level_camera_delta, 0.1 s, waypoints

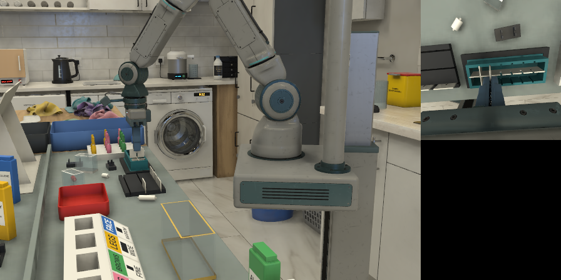R -228 307 1320, 0 100 0, -30 0 95, 1. Base. Camera 381, 0 21 98, 100 1 0

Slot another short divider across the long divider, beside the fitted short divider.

R500514500500501500499 B500500500
